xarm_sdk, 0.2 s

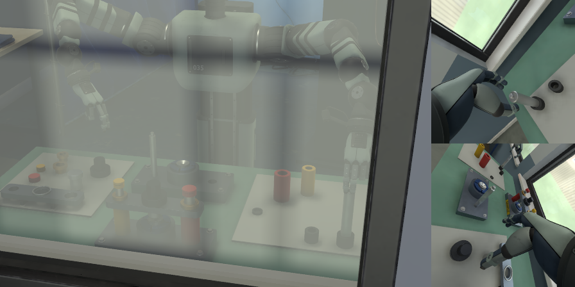R 449 -252 174, 0 0 -100, 59 80 0, 81, tips 13 -11 103, 20 89 104, 5 90 105, -8 34 55. L 653 456 168, 0 0 -100, -100 1 0, 46, tips 13 -10 104, 20 -69 105, 5 -69 106, -9 -34 56. Base. Camera 1944 450 844, -88 -21 -42, -23 97 -1
right.set_servo_cartesian([449.2, -252.0, 173.7, -179.7, 0.0, 143.6])
right.set_gripper_position(850)
right.move_thumb(12.6, -10.6, 103.2)
right.move_index(19.7, 88.9, 104.3)
right.move_middle(5.3, 89.6, 105.3)
right.move_ring(-8.5, 33.9, 55.3)
left.set_servo_cartesian([652.8, 456.0, 168.1, -179.8, -0.1, -90.3])
left.set_gripper_position(481)
left.move_thumb(12.7, -10.4, 104.2)
left.move_index(19.6, -68.5, 105.3)
left.move_middle(5.2, -68.6, 105.5)
left.move_ring(-8.6, -33.7, 55.5)
base.move(0.0, 0.0, 0.0)

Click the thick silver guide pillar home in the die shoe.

right.move_thumb(12.5, -10.3, 103.3)
right.move_index(19.8, 89.0, 104.3)
right.move_ring(-8.4, 33.9, 55.3)
left.set_servo_cartesian([653.1, 456.8, 149.5, -179.9, -0.1, -90.8])
left.set_gripper_position(391)
left.move_thumb(12.7, -14.8, 104.2)
left.move_index(19.6, -63.6, 105.3)
left.move_middle(5.2, -63.7, 105.5)
left.move_ring(-8.6, -33.9, 55.0)
base.move(0.0, -0.1, 0.0)
